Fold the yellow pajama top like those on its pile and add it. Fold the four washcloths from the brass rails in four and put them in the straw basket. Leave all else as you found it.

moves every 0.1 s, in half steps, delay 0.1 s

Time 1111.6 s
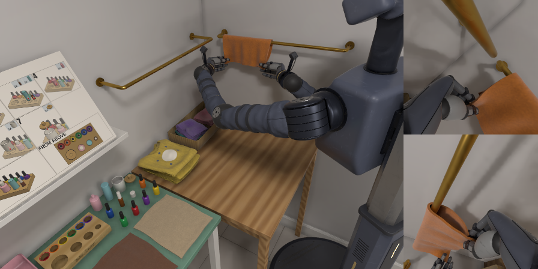C535 R561631561424497565563518575000t516538625i522551626m502548625r488547622l472549609e643679502 L521633590587508548549490413000t515463627i521446627m503449628r487453622l472451609e511641469

Lt504458482i498520491m502512493
Lt506448472i496526487m502515491
Rm502486493
Li497528486
Rm502486492
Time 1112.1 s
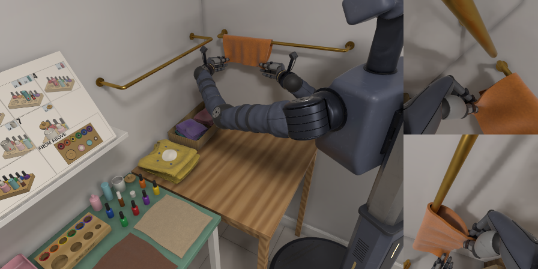C535 R561631561424497565563518575000t516538625i522552626m504549626r488547622l472549609e643679502 L521633590587508548549490413000t516460626i522446627m503451626r487453622l472451609e511641469

hold
hold
hold
hold
hold
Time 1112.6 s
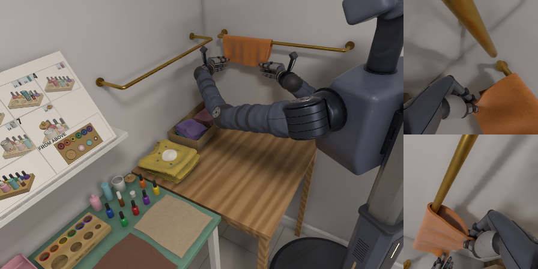C535 R561631561424497565563518575000t516539625i522552626m503547626r488547622l472549609e643679502 L521633590587508548549490413000t516459626i522446627m504451627r487453622l472451609e511641469

hold
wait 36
R497504496499502502500 L497502494498500504500
R494508490496502503500 L492504489495500504500
R487514482491504504500 L486508481490502506500
R486516476490506506500 L482510474487502507500
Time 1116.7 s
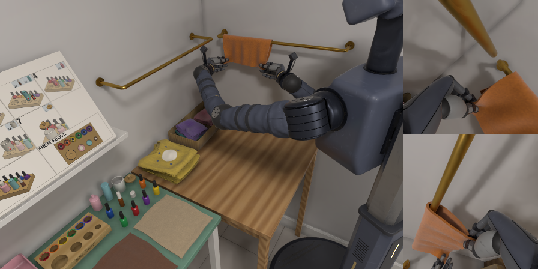C535 R561632561425497566564519575000t516539625i522552626m503547626r488547622l472549609e642679501 L521634589587510548549490413000t516459626i522446627m504451627r487453622l472451609e510641468

R483518472488506505500e480498491 L481510469486502508500
R482520470487506507500e484490505 L482512467485502510500
R482518470487506507500e484488509 L479510468485500510500
R484516471488506505500e482488508 L480512466485500510500
R482514470486504504500e481486510 L480512466486500508500
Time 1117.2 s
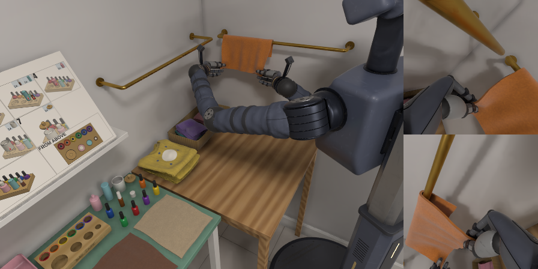C535 R557637554428500569566529569000t516539625i522552626m503548626r488547622l472549609e637678499 L516637582587522545549483415000t516459626i522446627m504451627r487453622l472451609e503639461

R482514467486504504500e481486510 L481510464488500505500
R483512468486504504500e479486509 L481510464488500505500
R485510469486504504500e479486509 L482512463488500505500
R489508471486502504500e481488506 L482510463490498506500
R492508473487500502500e484492500 L483508464490496506500
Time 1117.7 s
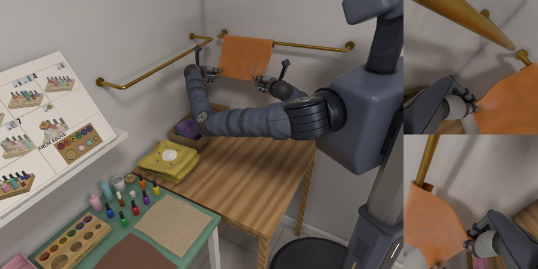C535 R552641545431506572568541561000t516539625i522552626m503548626r488547622l472549609e631675502 L510641571584533542551475418000t516459626i522446627m504451627r487453622l472451609e496638453

R494506474490498501500e488492500 L485506460491494504500
R496506475491498500500e492492502 L486506458492492502500
R498506474491496500500e495494504 L488506455493492501500
R500504475491496500500e497494505 L488504455495492502500
R504502480492496498500e499494506 L490504456495492502500
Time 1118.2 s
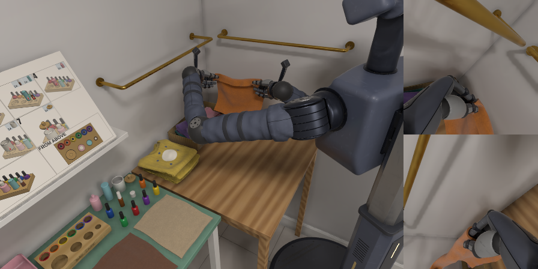C535 R551643538430512571566547558000t516539625i522552626m503548626r488547622l472549609e628673502 L506643561580539545557471423000t516459626i522446627m504451627r487453622l472451609e490637442

R507502483492496498500e500494509 L495502459493490501500
R511500488492494498500e507496513 L502500462494488499500
R514498492493490496500e514496517 L506500464496486500500
R517498498494486494500e523498517 L509500466496482498500
R519500503496484495500 L512498466496480498500
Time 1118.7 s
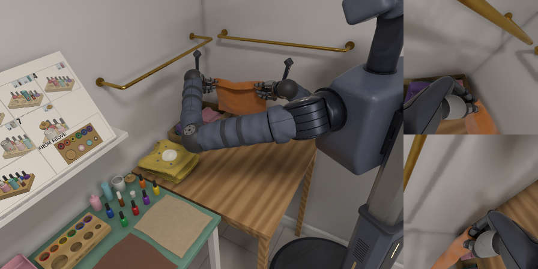C535 R553644533427518566564550558000t516539625i522552626m503548626r488547622l472549609e630672505 L505644550575542551565467431000t516459626i522446627m504451627r487453622l472451609e485635430

R521498507496484495500 L517496466496480498500
R526498510496484495500e531514501 L518498467496480498500
R530496512496484495500e531520494 L520498468496480498500
R533494516496484495500e535516499 L525496468496480498500
R532494520496484495500e538506510 L525496471496480498500
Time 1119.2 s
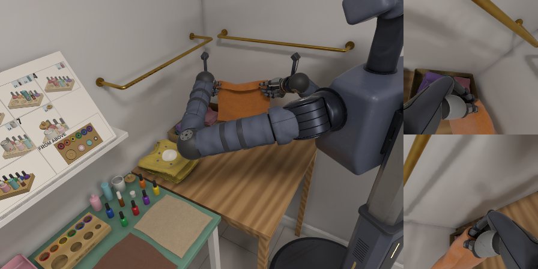C535 R558644535419524553557550565000t516539625i522552626m503548626r488547622l472549609e638674507 L508643542565542563576464446000t516459626i522446627m504451627r487453622l472451609e483633420

R531494522497486496500 L525496475498482499500
R526496519497490496500 L521496482498486499500
R518496512498494499500 L516496488498492499500
R508498507498496499500 L508498493498496499500
hold
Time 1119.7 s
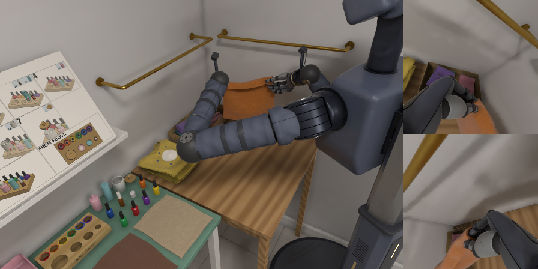C535 R565642539414528543551550570000t516539625i522552626m503548626r488547622l472549609e646675509 L514642536556543571583463458000t516459626i522445627m504451627r487453622l472451609e483634417

hold
hold
hold
hold
L507500504
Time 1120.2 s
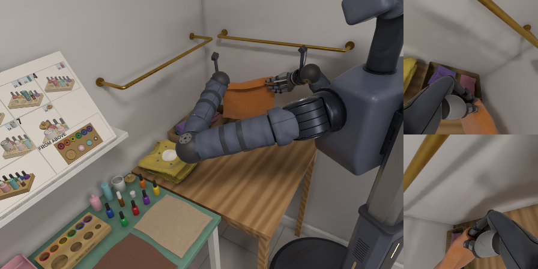C535 R565642539414529542551550570000t516539625i522552626m503548626r488547622l472549609e646675509 L514642535555543571583462459000t516459626i522445627m504451627r487453622l472451609e483634417

L508498507
L509498505
hold
hold
hold
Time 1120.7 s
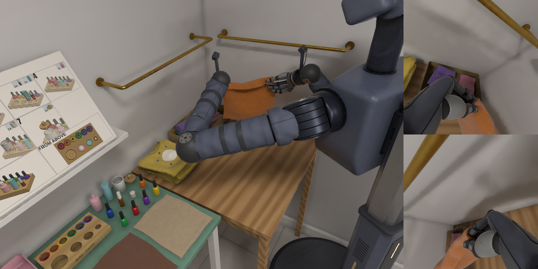C535 R565642539414529542551550570000t516539625i522552626m503548626r488547622l472549609e646675509 L514642536555543571583462459000t516459626i522445627m504451627r487453622l472451609e483634418

hold
hold
hold
hold
hold
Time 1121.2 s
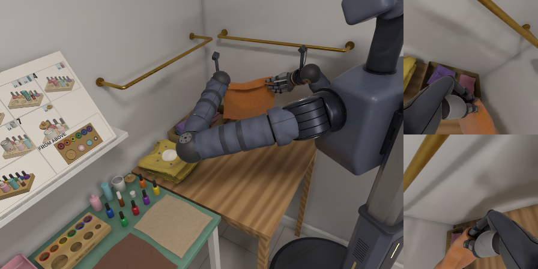C535 R565642539414529542551550570000t516539625i522552626m503548626r488547622l472549609e646675509 L514642536555543571583462459000t516459626i522445627m504451627r487453622l472451609e483634418

B500500504
B500500513
L503500504 B500500528
L496502502 B500500542
B500500553
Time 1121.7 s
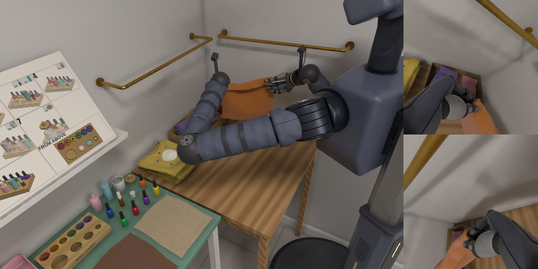C535 R563642538413528540549550571000t516539625i522552626m503548626r488547622l472549609e643675510 L513642533554543572584462460000t516459626i522445627m504451627r487453622l472451609e483634413

R494498494 B500500562
B500500570
L502498497 B500500575
B500500577
B500500576
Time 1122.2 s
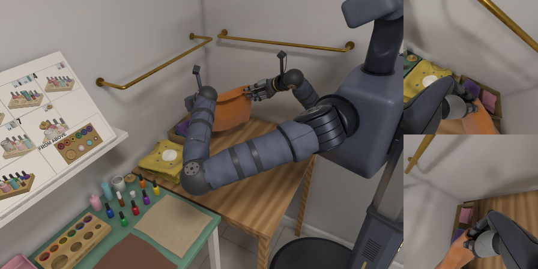C535 R536642520406529518530550581000t516539625i522552626m503548626r488547622l472549609e621675513 L487642503534543583591462482000t516458626i522445627m504451627r487453622l472451609e489634381

L499500499 B500500573
B500500568
B500500560
B500500549
L502500503 B500500537
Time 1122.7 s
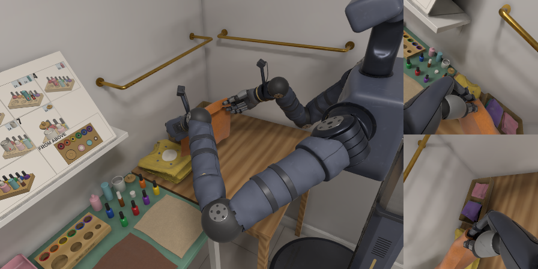C535 R514642497404529495510550586000t516540625i522552626m503548626r488547622l472549609e597675510 L471642469513543589592462504000t516458626i522445627m504451627r487453622l472451609e503634348

B500500524
R502500504 L503500505 B500500511
R503500505
hold
L499498503
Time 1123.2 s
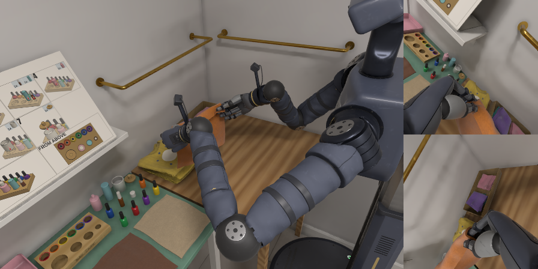C535 R507642486405529485502550587000t516540625i522552626m503547626r488547622l472549609e590675508 L467642454504543590592462514000t515458626i522445627m504450627r487453622l472451609e509634340

hold
R501500497
hold
hold
hold
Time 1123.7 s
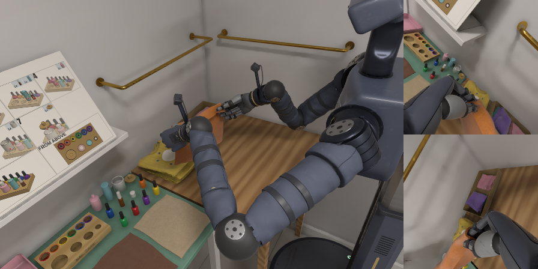C535 R507642486405529485502550587000t516540625i522552626m503547626r488547622l472549609e591675508 L467642455504543590592462514000t515458626i522445627m504450627r487453622l472451609e509634340

hold
hold
E499503
E495522
E488551
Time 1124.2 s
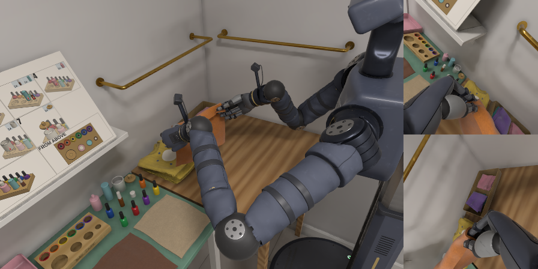C535 R507642486405529486502550587000t516540625i522552626m503547626r488547622l472549609e591675508 L467642455505543590592462514000t515458626i522445627m504450627r487453622l472451609e509634340

E481579
E479592
E481581
E488553
hold
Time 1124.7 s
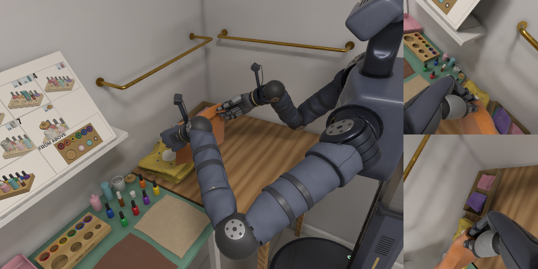C535 R507642486405529486502550587000t516540625i522552626m503547626r488547622l472549609e591675508 L467642455505543590592462514000t515458626i522445627m504450627r487453622l472451609e509634340

hold
hold
hold
hold
hold
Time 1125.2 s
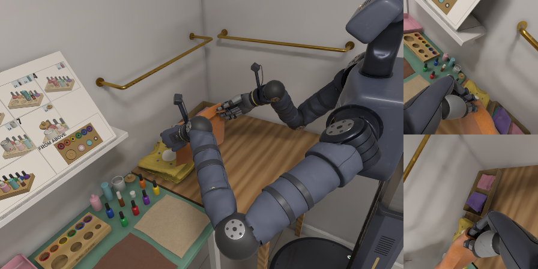C535 R507642486405529485502550587000t516540625i522552626m503547626r488547622l472549609e591675508 L467642455504543590592462514000t515458626i522445627m504450627r487453622l472451609e509634340

hold
hold
hold
hold
hold
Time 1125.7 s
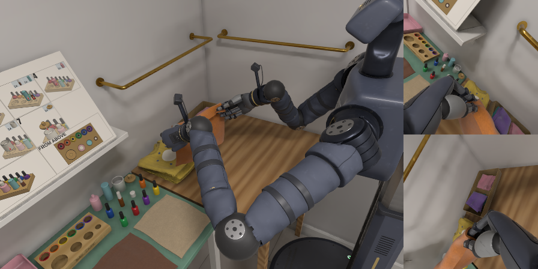C535 R507642486405529485502550587000t516540625i522552626m503547626r488547622l472549609e591675508 L467642455504543590592462514000t515458626i522445627m504450627r487453622l472451609e509634340

hold
hold
R500502500e507496500 L500502500e502496499
Re513492501 Le503490498
Re515488502 Le503486498
Re518486503 Le505486497
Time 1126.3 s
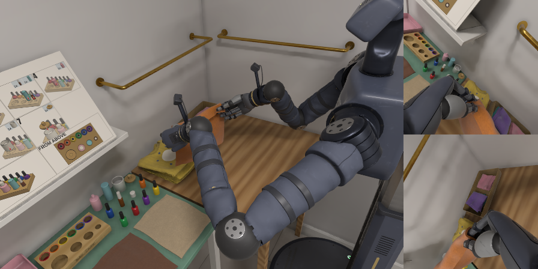C535 R507643486405529486502550587000t516540625i522553626m503547626r488547622l472549609e592674508 L467642455505543590592462514000t515458626i522445627m504450627r487453622l472451609e509633340

Re523484502 Le505482497
Re525480503 Le505480497
Re528478503 Le508478497
Re530474502 Le508476497
Re530472502 Le508472497
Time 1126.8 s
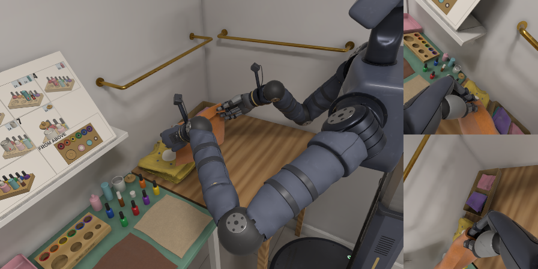C535 R507643486405529486502550587000t516540625i522553626m503547626r488547622l472549609e598670509 L467642455505543590592462514000t515458626i522445627m504450627r487453622l472451609e511628339

Re530470502 Le508472497
Re530470502 Le509474499
Re529468501 Le507474500
Re527468502 Le507474500
Re526468500 Le507474500
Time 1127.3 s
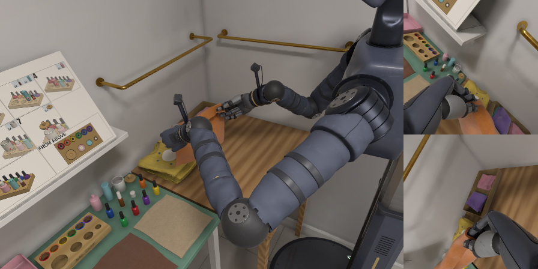C535 R507643486405529486502550587000t516540625i522553626m503547626r488547622l472549609e605661509 L467642455505543590592462513000t515458626i522445627m504450627r487453622l472451609e513621339

Re524466501 Le508476502
Re524464501 Le508474502
Re522466501 Le508476502
Re517470501 Le506480501
R503498501e513476501 Le506484501
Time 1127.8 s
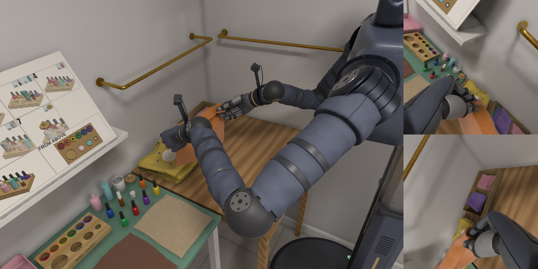C535 R507643486405528486502550587000t516540625i522553626m503547626r488547622l472549609e612652509 L467642455505543590592462514000t515458626i522445627m504451627r487453622l472451609e515614339

Re512480500 L500498500e504486502
Re509484499 Le503488501
R500498500
hold
hold
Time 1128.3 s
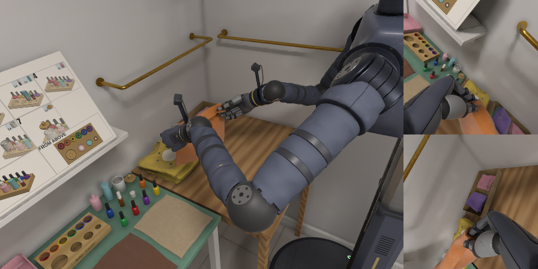C535 R507642486405528486502550587000t516540625i522553626m503547626r488547622l472549609e614648509 L467642455505543590592462514000t515458626i522445627m504451627r487453622l472451609e516611340

hold
hold
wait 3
Re508504483
Re518516453
Re524526433
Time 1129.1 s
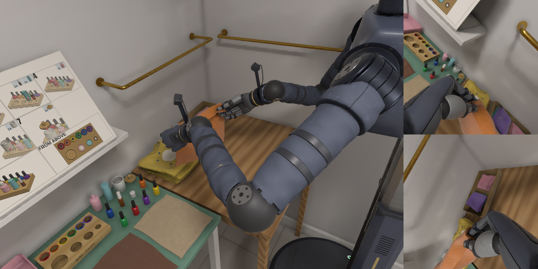C535 R507642487405529485502550587000t516540625i522553626m503547626r488547622l472549609e615648508 L467642455504543590592462514000t515458626i522445627m504451627r487453622l472451609e516611340

R501500497e523526424
Re521520425
R500500500e514512451
Re506506480
hold
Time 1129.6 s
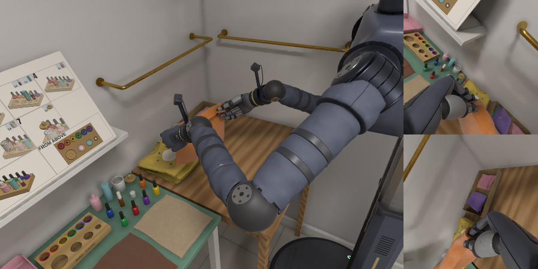C535 R507642486405529485502550587000t516540625i522553626m503547626r488547622l472549609e620653491 L467642455504543590592462514000t515458626i522445627m504451627r487453622l472451609e516610340

hold
hold
hold
hold
hold
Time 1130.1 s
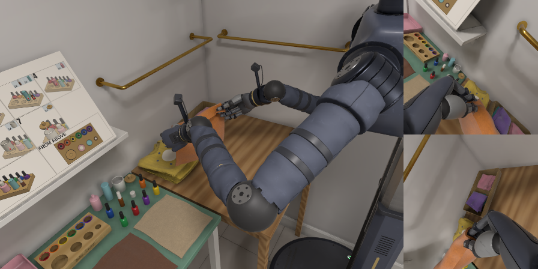C535 R507642486405528486502550587000t516540625i522553626m503547626r488547622l472549609e620654491 L467642455505543590592462514000t515458626i522445627m504451627r487453622l472451609e516610340

hold
R508502505499500498500 L509500499499498498500
R516502506500498496500 L519502497
R524504508498498494500 L531506497498496497500
R528506511498498494500 L538508497497494495500
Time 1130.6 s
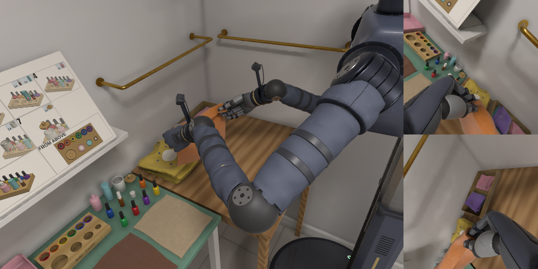C535 R509643487406531485502550586000t516540625i522553626m503547626r488547622l472549609e621654491 L470643454504544590591461515000t515458626i522445627m504450627r487453622l472451609e516611339

R532510510497496492500 L546510497496492493500
R536512513497496492500 L548512498496492493500
R536514513497496492500e533498522 L550514497496494493500
R536516513498496489500e531496523 L550516497496494493500
R537518510498496489500e531496519 L547518496496492493500
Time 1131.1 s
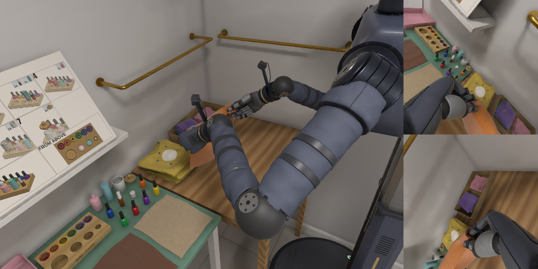C535 R518646490409537481503552585000t516540625i522553626m503547626r488547622l472549609e629654495 L482646453501547588587457522000t515458626i522445627m504450627r487453622l472451609e519614338

R536518508496496490500 L547520496496492493500
R536518508497496492500 L546520494496494493500
R535518506499496491500 L546520494496494493500
R535522506499498491500 L544522496497494492500e511514502
R533524507497498492500 L543524497498496494500e511514502
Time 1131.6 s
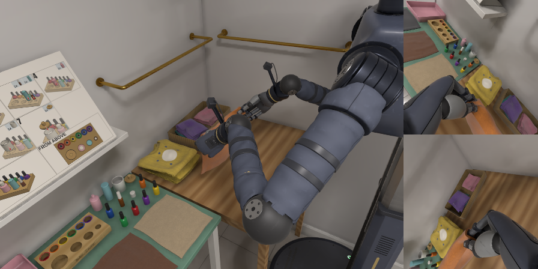C535 R527651492413543477504553585000t516540625i522553626m503547626r488547622l472549609e637653499 L493651452498550586583453529000t515457625i522445627m504450627r487453622l472451609e523619339

R534526505497498492500 L542528495497496495500e513516501
R533526503499496491500 L542528495497496495500
R530526502500496493500 L539526494498496494500
R527524502498498494500 L535526495498496494500
R522520501 L527522497498496497500
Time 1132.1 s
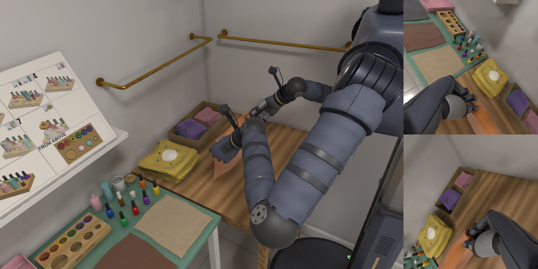C535 R536659493417550474506554584000t516540625i522553626m503547626r488547622l472549609e647651501 L505659451498552585579449533000t515457625i522445627m504450627r487453622l472451609e527624339

R515514502501500497500e515494509 L518514498498498497500e517518504
R508508502501498497500 L509508499e513512501
Le504504500
hold
R500500500
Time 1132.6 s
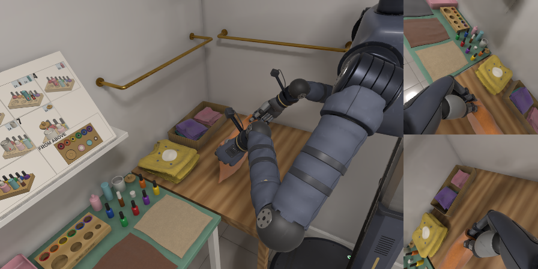C535 R539662493418551474507554584000t516540625i522553626m503547626r488547622l472549609e650650503 L508662451498553585578448535000t515457625i522445627m504450627r487453622l472451609e530627339

L499498498
hold
L499498498
L498498494
hold
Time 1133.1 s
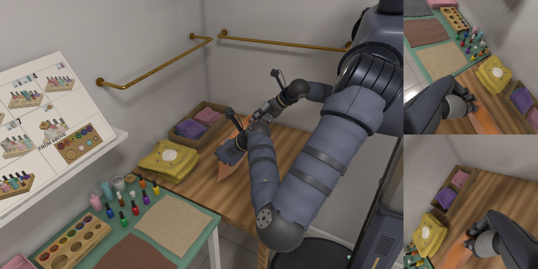C535 R539662493418551474507554584000t516540625i522553626m503547626r488547622l472549609e650650503 L508661450498553585578447535000t515457625i522445627m504450627r487453622l472451609e530627339

L498500497
hold
L499500498
hold
hold
